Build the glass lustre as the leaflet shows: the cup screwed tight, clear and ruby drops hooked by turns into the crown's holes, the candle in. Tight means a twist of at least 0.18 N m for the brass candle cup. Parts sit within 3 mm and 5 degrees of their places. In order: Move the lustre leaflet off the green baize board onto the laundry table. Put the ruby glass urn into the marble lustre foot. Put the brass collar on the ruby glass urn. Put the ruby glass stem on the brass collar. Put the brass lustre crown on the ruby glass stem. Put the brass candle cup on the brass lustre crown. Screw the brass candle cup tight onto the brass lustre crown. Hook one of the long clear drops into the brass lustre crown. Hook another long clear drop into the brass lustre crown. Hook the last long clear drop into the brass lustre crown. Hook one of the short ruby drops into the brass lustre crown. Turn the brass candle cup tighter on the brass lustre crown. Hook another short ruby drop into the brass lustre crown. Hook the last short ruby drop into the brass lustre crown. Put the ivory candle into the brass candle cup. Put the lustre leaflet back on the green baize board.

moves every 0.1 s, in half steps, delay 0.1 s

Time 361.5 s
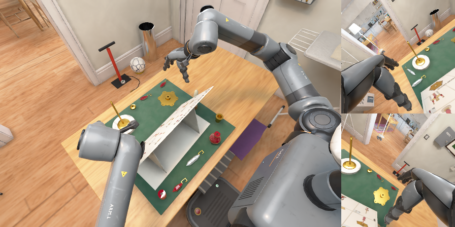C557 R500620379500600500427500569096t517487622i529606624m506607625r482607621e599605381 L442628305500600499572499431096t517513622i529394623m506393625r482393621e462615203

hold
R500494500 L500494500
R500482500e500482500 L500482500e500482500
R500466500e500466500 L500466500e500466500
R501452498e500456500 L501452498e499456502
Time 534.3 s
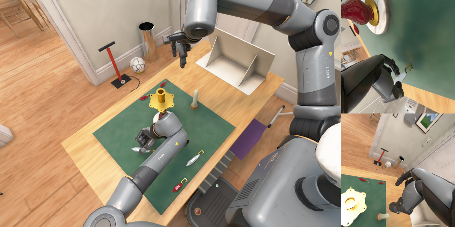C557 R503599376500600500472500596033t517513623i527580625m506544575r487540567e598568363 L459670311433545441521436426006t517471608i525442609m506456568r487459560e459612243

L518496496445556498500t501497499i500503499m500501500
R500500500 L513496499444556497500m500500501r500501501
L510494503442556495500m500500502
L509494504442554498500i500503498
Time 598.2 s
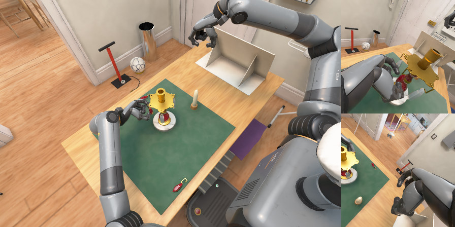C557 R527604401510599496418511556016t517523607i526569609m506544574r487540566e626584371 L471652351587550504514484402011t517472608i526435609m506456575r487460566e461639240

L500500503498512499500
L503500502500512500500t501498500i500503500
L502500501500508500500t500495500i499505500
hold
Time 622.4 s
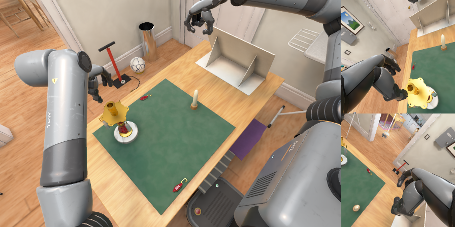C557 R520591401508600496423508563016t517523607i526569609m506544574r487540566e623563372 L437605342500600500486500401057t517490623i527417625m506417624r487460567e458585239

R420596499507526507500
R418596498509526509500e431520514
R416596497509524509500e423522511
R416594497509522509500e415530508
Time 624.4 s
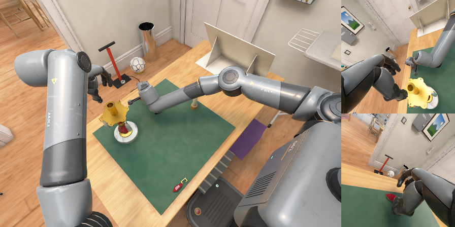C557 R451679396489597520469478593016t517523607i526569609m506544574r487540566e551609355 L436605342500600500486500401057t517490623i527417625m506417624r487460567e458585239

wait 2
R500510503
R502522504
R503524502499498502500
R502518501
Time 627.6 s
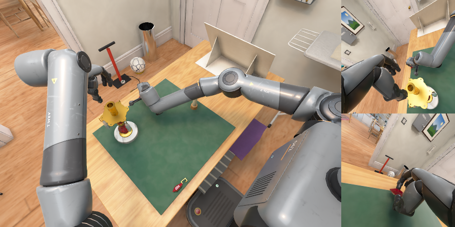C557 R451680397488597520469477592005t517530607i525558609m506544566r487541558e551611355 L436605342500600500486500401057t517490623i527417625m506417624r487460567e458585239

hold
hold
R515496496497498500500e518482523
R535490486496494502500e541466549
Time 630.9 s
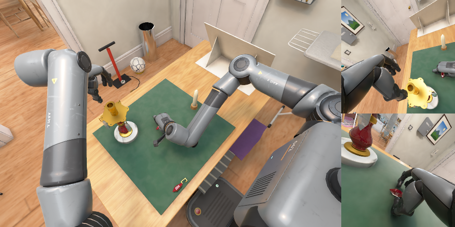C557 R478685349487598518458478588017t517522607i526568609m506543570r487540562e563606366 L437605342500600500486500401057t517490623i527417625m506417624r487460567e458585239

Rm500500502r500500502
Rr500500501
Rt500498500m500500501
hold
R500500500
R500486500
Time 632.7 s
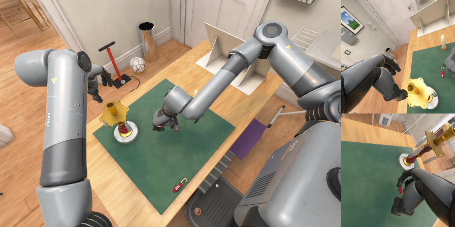C557 R490657331532595506405532504016t517523608i526569609m506544575r487540566e574581373 L437605342500600500486500401057t517490623i527417625m506417624r487460567e458585238

R509490450480420493500
R508500447480420500500
R508506444479420505500
R506512443479422509500
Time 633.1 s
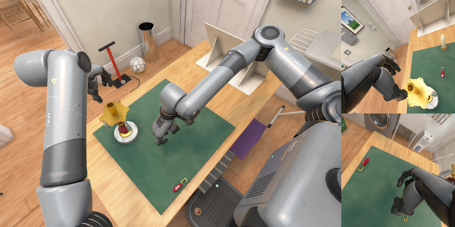C557 R492656320529595512422530446016t517523608i526569609m506544575r487540566e573583373 L436605342500600500486500401057t517490623i527417625m506417624r487460567e458585239

R506520440478424514500
R504528436477424518500e482554494
R506532433475426524500e481556489
R507538429475428529500
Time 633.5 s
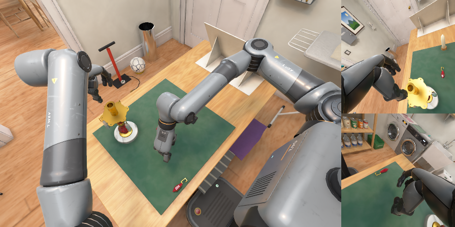C557 R493660306511599508463511408016t517523608i526569609m506544575r487540566e569594372 L437605342500600500486500401057t517490623i527417625m506417624r487460567e458585239

R509544425474430533500
R513548420470434538500
R518552417470438542500
R521550419473446542500
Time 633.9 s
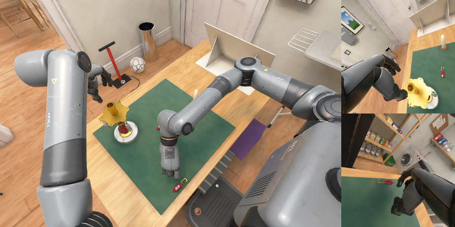C557 R494670289485598486513488402016t517523608i526569609m506544575r487540566e567610369 L436605342500600500486500401057t517490623i527417625m506417624r487460567e458585239

R523544426474454540500e507568476
R518532444480466532500
R513522465488478521500
R507512483493490510500
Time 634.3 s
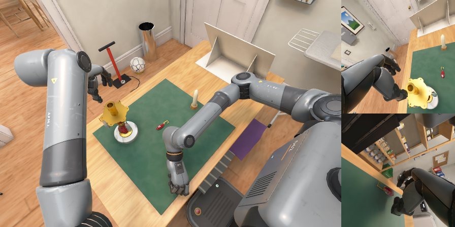C557 R497678274468588464546481413016t517523608i526569609m506544575r487540566e568625364 L437605342500600500486500401057t517490623i527417625m506417624r487460567e458585238

R503504495498498503500
R500500500
hold
hold
R503508500
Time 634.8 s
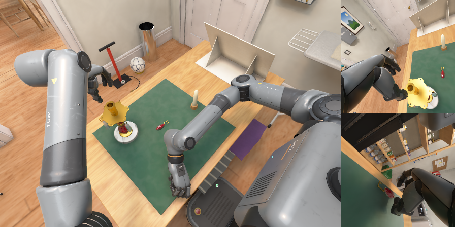C557 R498679273467586461549481415016t517523608i526569609m506544575r487540566e569627363 L437605342500600500486500401057t517490623i527417625m506417624r487460567e458585238

R504518501500502500500
R504520501
R502518501
R500516500
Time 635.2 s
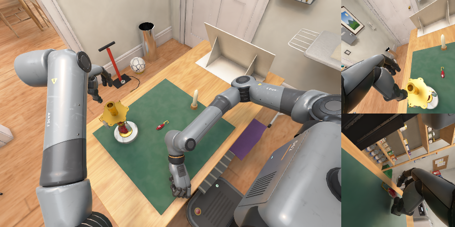C557 R498682273466586462548481414016t517523608i526569609m506544575r487540566e570629363 L437605342500600500486500401057t517490623i527417625m506417624r487460567e458585238

R500514500
R501508498
R501504498
hold
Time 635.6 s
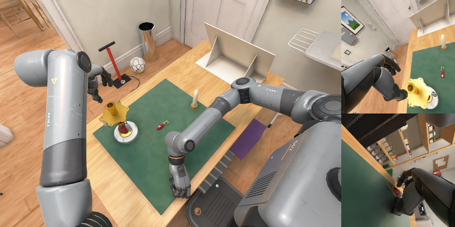C557 R498684273466586462548481414016t517524607i526569609m506544575r487540566e570630362 L437605342500600500486500401057t517490623i527417625m506417624r487460567e458585238

Rt501501501i500497500
Rt501503501i500495500
Ri500495500
Rt501504500i500495500
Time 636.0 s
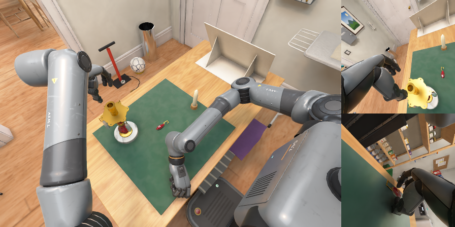C557 R498684273466586462548481414013t517525608i526565609m506544575r487540566e570630362 L437605342500600500486500401057t517490623i527417625m506417624r487460567e458585238

Ri500495500
Rt500503500i499495500
Rt500503500i499495500
Rt500499500i500499499
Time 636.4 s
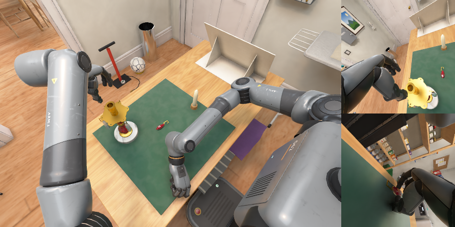C557 R498685273466586462548481414007t517528608i525560610m506544575r487540566e570630362 L437605342500600500486500401057t517490623i527417625m506417624r487460567e458585238

Rt501501499i500498498m500500499r500500499
Rt501502499i500497498m500500497r500500497
hold
Rm500500497r500500497
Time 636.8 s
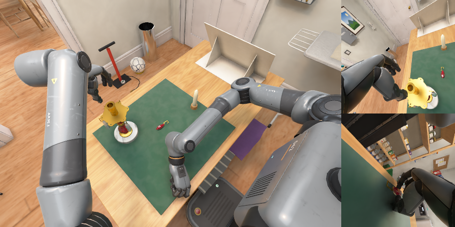C557 R498685273466586462548481414006t517529607i525559609m506544573r487540564e570630362 L437605342500600500486500401057t517490623i527417625m506417624r487460567e458585238

Rm500500497
Rm500500497r500501498
hold
R500498500
R500486500
R500472500
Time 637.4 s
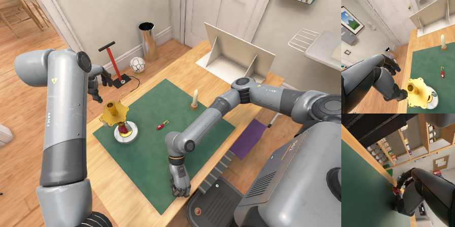C557 R498684273466586462548481414006t517529607i525559609m506544569r487541561e570630362 L437605342500600500486500401057t517490623i527417625m506417624r487460567e458585238

R500464500e495478511
R500466500e495476511
R500480500e498490503
hold
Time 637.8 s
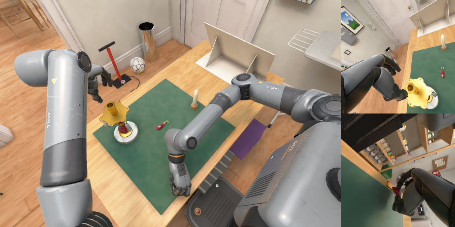C557 R498677273466586462548481414006t517529607i525559609m506544569r487541561e569626364 L437605342500600500486500401057t517490623i527417625m506417624r487460567e458585239

hold
R500500500
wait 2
R493498513502512497500
R485494528503526492500
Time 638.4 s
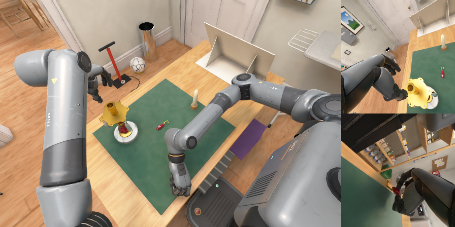C557 R498677273466586462548481414006t517529607i525559609m506544569r487541561e569626364 L437605342500600500486500401057t517490623i527417625m506417624r487460567e458585238

R475490549502544487500
R468486566498558482500
R466482582493570475500e543470536
R467476587487576474500e548464536
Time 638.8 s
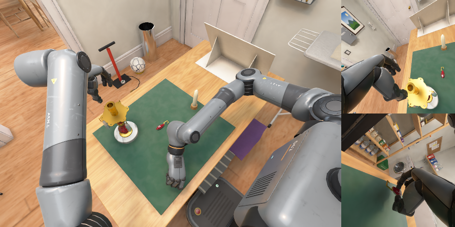C557 R493675283465590473518478404006t517529607i525559609m506544569r487541561e575623368 L436605342500600500486500401057t517490623i527417625m506417624r487460567e458585238

R472472588481576472500e552464534
R476468586474576471500
R478466583468572470500t501502499m500500499r500500499
R476466581462570470500t501503499i500495499m500500498r500501498
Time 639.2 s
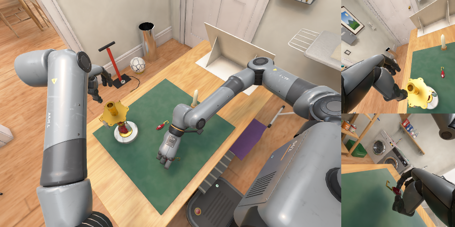C557 R487669302472593478459468415006t517529607i525559609m506544569r487541561e585615376 L436605342500600500486500401057t517490623i527417625m506417624r487460567e458585239

R475466580459568471500
R473466576456564469500i500495498m500500498r500501498e530484509
R468466576452562468500t501504499e520484507
R462466574450562470500e517492504
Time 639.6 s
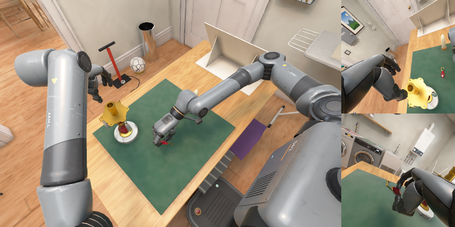C557 R482662319479590462417463458005t517529607i525558610m506544567r487542559e594612379 L437605342500600500486500401057t517490623i527417625m506417624r487460567e458585239

R457470570449560468500
R451472568447560467500
R444476565447558467500
R437478561446556469500
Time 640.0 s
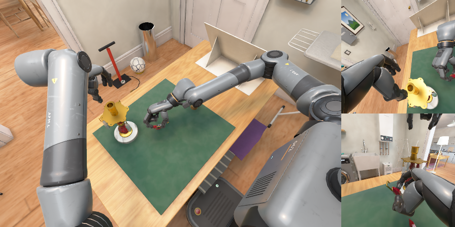C557 R473654334477576439403480511005t517529608i525558610m506544566r487542558e595611379 L437605342500600500486500401057t517490623i527417625m506417624r487460567e458585239

R433484553449554468500
R434488544457548471500
R448492532468536480500e461498489
R463496520478524487500
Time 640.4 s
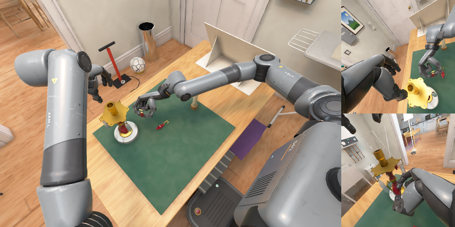C557 R458650345466556425414513549005t517529608i525558610m506544566r487542558e587614376 L437605342500600500486500401057t517490623i527417625m506417624r487460567e458585239

R481498509490512493500i500496498
Rt500503499
Rt500502499i500497498m500500501r500499501
Rm500500502r500499502
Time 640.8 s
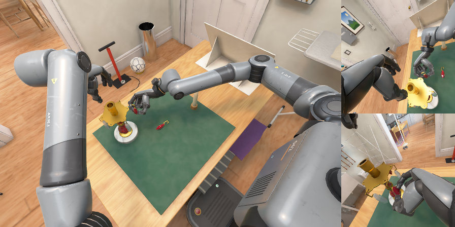C557 R453649348461551423421524556005t517529608i525558610m506544566r487542558e583613375 L436605342500600500486500401057t517490623i527417625m506417624r487460567e458585238

hold
Rm500500502
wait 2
R498500499
R495500497
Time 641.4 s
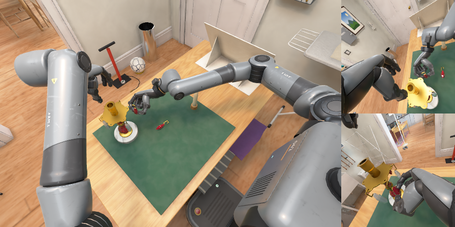C557 R453649347461551423421524556006t517529608i525559609m506544569r487541560e583613375 L437605342500600500486500401057t517490623i527417625m506417624r487460567e458585239

R492500494499500502500
R490500493
R489500495
R491500496499500502500
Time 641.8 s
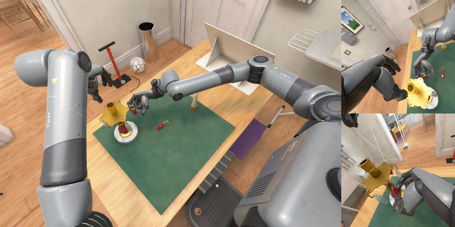C557 R452649347461550423421524556006t517529608i525559609m506544569r487541560e581614375 L437605342500600500486500401057t517490623i527417625m506417624r487460567e458585239

R491500496
R489500495
R489498495
R491498496
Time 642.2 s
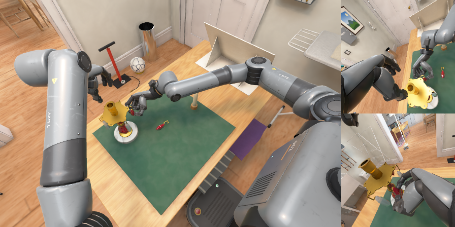C557 R449649346460550423420523556006t517529608i525559609m506544569r487541560e579614374 L437605342500600500486500401057t517490623i527417625m506417624r487460567e458585239

R493500495
R493502495
R497504498
R500504500
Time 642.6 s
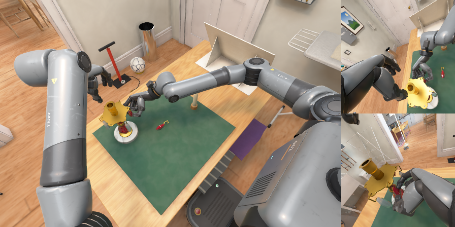C557 R448650345460550423421524556006t517529608i525559609m506544569r487541560e577615373 L437605342500600500486500401057t517490623i527417625m506417624r487460567e458585239

R500506500
R500506500
hold
hold
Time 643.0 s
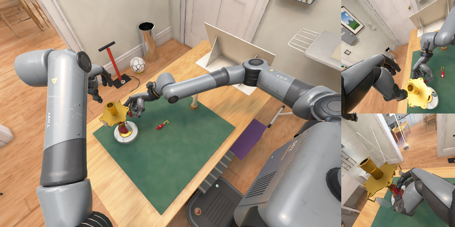C557 R447651345460550423421523556006t517529608i525559609m506544569r487541560e577615373 L437605342500600500486500401057t517490623i527417625m506417624r487460567e458585239

hold
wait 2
Re502512497
Re504532491
Re504548483
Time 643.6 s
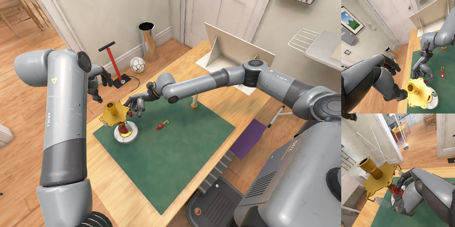C557 R447651345460550423421523556006t517529608i525559609m506544569r487541560e577616372 L437605342500600500486500401057t517490623i527417625m506417624r487460567e458585239

R500500497e503554478
Re501556474
Re498554472
hold
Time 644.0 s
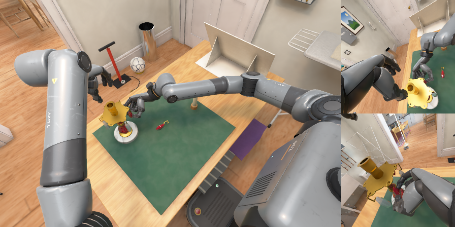C557 R447651344460550423421523556006t517529608i525559609m506544569r487541560e578627368 L437605342500600500486500401057t517490623i527417625m506417624r487460567e458585238

R502500501
hold
hold
hold
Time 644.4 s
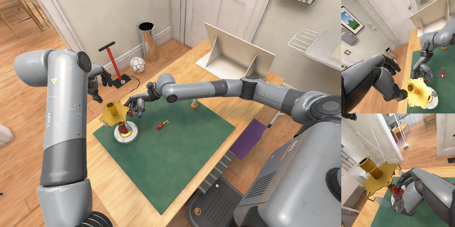C557 R447651345460550423421523556006t517529608i525559609m506544569r487541560e578631366 L437605342500600500486500401057t517490623i527417625m506417624r487460567e458585239

R498502499
R500506497i500498499r500500501
R500504497t500501500i500499500r500500501
Rt500499500i500501500r500500499
Rt500498500i500501500r500500499
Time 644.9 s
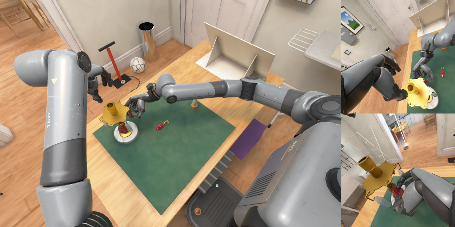C557 R447652344460550423421523556006t517529608i525559610m506544569r487541561e577631366 L437605342500600500486500401057t517490623i527417625m506417624r487460567e458585239

Rt500498500i500502500
Rt500497500i500502500
Rt500497500i500504500r500500501
Rt501500500i501504499m500500503r500499503
